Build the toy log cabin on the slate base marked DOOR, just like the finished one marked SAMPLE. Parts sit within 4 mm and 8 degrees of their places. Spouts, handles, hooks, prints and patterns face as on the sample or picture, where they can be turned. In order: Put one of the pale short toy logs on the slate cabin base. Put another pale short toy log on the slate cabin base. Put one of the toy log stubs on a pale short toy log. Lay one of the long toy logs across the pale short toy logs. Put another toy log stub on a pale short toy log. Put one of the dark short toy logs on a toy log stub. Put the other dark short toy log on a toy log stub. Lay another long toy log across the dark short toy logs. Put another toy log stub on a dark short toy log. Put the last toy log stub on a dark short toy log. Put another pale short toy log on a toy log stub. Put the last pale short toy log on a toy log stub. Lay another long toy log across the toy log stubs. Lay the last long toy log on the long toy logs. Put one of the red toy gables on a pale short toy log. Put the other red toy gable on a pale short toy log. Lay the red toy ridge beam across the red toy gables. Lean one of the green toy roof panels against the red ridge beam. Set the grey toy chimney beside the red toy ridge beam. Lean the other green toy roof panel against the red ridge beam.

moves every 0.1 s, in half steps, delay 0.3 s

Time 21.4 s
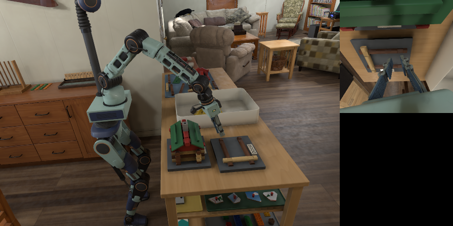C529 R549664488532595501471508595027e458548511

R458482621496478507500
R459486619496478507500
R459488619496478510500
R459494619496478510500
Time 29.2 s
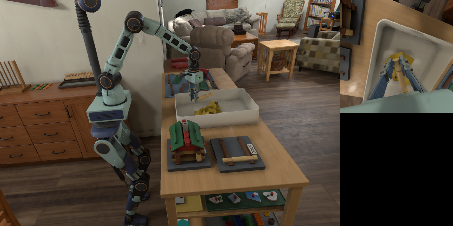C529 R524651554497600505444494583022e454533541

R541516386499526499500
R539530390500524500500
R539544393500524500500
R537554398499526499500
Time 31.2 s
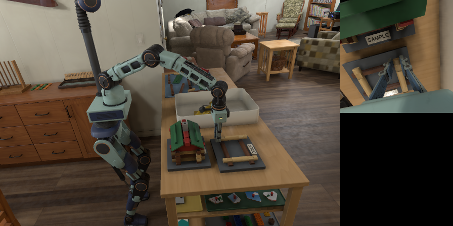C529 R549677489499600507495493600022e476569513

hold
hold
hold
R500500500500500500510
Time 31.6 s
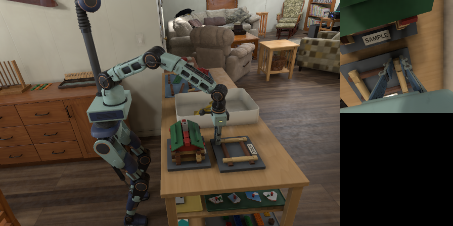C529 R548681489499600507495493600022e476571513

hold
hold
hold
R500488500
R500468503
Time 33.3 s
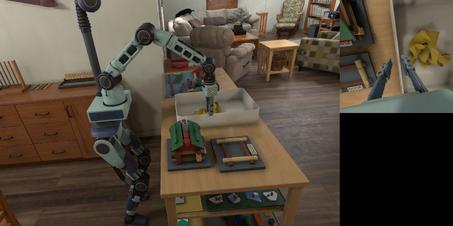C529 R544660535502599510481490598033e467547532

R489498624503490497500
R490498623503492497500
R490498623504492499500
R490500626504490499500
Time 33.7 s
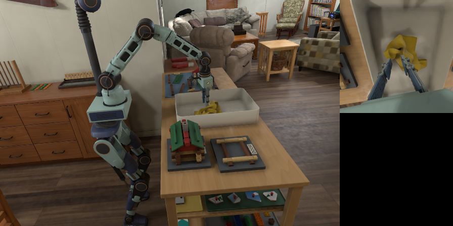C529 R541659562502599512474489596033e466542543

R490500626503490497500
R490498626503492497500
R490498623503492497500
R489498621503490497500
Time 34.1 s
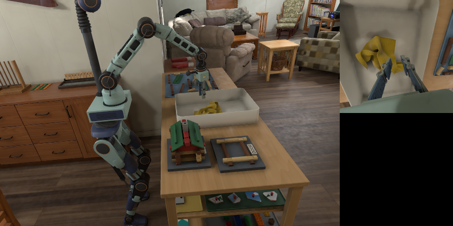C529 R538658589503599514468487594033e466542554

R490504623503490497500
R490514623504492496500
R490526620504492496500
R489534619502490496500
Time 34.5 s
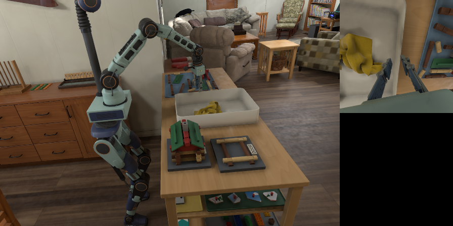C529 R535658617504599516461487591033e466544566

R491540617502490496500
R492542616504492496500
R491540612504492496500
R491538606504492496500
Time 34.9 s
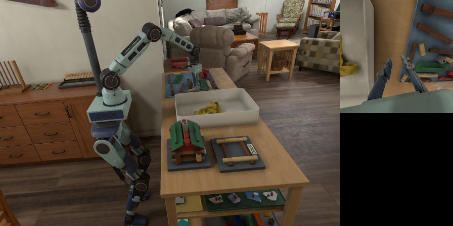C529 R533664643505598517454487588033e469552580

R492536593502492496500
R497534572502494496500
R499526548503496497500
R499518528
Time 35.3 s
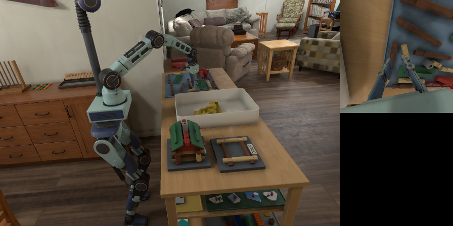C529 R530673667506598520449486585033e470565595

R500510514
R500504506
R501500501
hold
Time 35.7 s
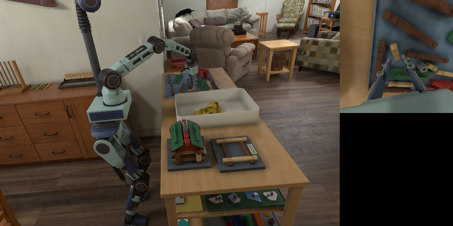C529 R530678677506598520446486583033e470575603

hold
R503514503
R506528506500498500500
R504530507
R501522504
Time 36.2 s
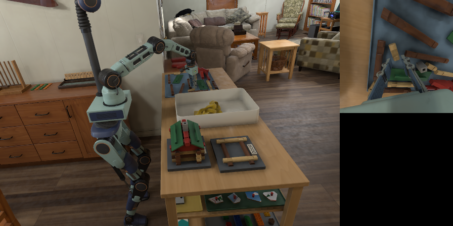C529 R530678677507598521446486583033e470576603

R500514503501500499500
hold
hold
R500500500
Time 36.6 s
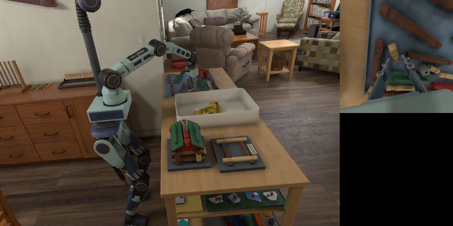C529 R531684678506598521446486583033e471581604

R500500500500500500467
R500502500
hold
hold
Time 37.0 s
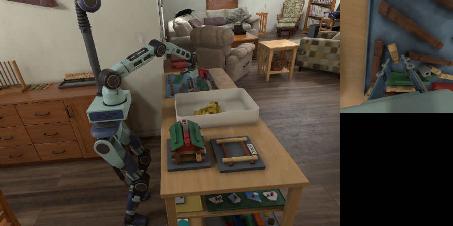C529 R531685678507598521446486583033e471581604

hold
hold
hold
hold
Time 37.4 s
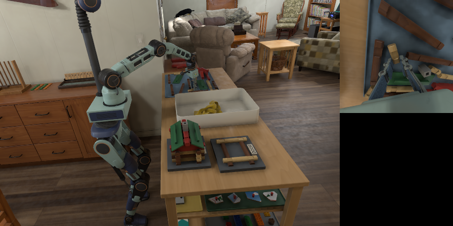C529 R531685678507598521446486583023e471581604

R502478496
R506456486500502500500
R511442462500512503500
R518442435497524506500
R523446411497530506500e502440451
R525454393496534507500
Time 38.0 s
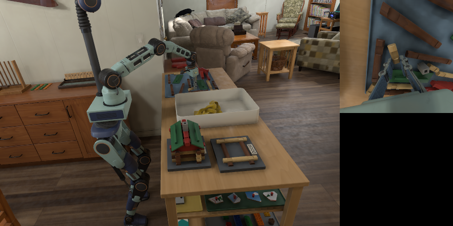C529 R531680677507597521446486583023e471577603

R526458386496534507500
R526458386494534506500
R525458387496536504500
R525458387496536504500
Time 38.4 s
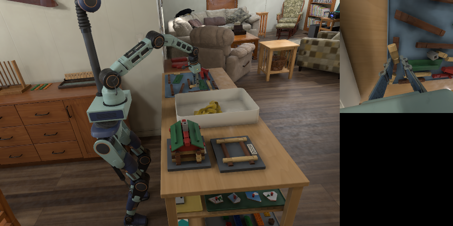C529 R536669659508598518466486593023e471564593

R525460387496536504500
R526464386496536504500
R528474385496534504500
R528484382496534501500
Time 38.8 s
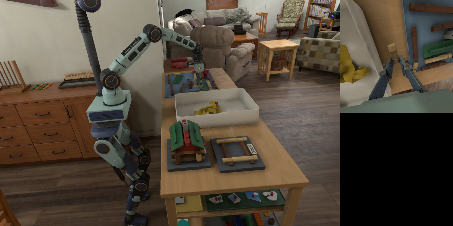C529 R542659634509599513492488599023e469553582

R529492380496536501500
R526496380496536501500
R529498380496536501500
R528498379497536500500
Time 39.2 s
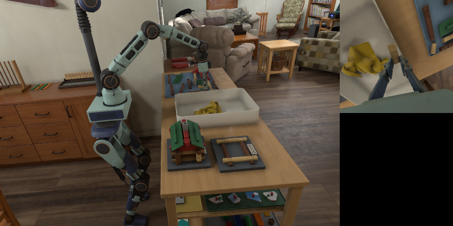C529 R548653609510599508519490598023e468548573

R526498380497534500500
R528498379496536498500
R529500380496536498500
R528500382497536497500
